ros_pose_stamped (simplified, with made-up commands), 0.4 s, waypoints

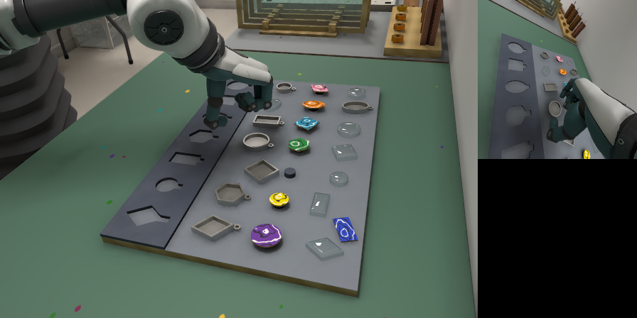R 504 -396 57, 0 0 -100, 91 41 0, 31, tips 16 15 107, 16 79 107, 6 44 75, -10 40 66, -22 39 60. Base. Camera 414 -938 380, 12 80 -59, 98 -20 -8
pose: {position: {x: 0.5042, y: -0.3960, z: 0.0573}, orientation: {x: -0.544, y: -0.839, z: 0.002, w: 0.000}}
gripper: {position: 0.0310}
thumb: {thumb_x: 0.0158, thumb_y: 0.0153, thumb_z: 0.1071}
index: {index_x: 0.0158, index_y: 0.0786, index_z: 0.1073}
middle: {middle_x: 0.0059, middle_y: 0.0439, middle_z: 0.0746}
ring: {ring_x: -0.0099, ring_y: 0.0404, ring_z: 0.0664}
little: {little_x: -0.0216, little_y: 0.0392, little_z: 0.0600}
base: {forward: 0.0000, left: 0.0000, turn_left: 0.000}

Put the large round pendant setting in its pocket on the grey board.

pose: {position: {x: 0.5219, y: -0.4023, z: 0.0413}, orientation: {x: -0.549, y: -0.836, z: 0.002, w: 0.001}}
gripper: {position: 0.0311}
thumb: {thumb_x: 0.0153, thumb_y: 0.0158, thumb_z: 0.1072}
index: {index_x: 0.0154, index_y: 0.0787, index_z: 0.1072}
middle: {middle_x: 0.0059, middle_y: 0.0439, middle_z: 0.0749}
ring: {ring_x: -0.0100, ring_y: 0.0408, ring_z: 0.0661}
little: {little_x: -0.0213, little_y: 0.0393, little_z: 0.0603}
base: {forward: -0.0001, left: 0.0000, turn_left: 0.000}
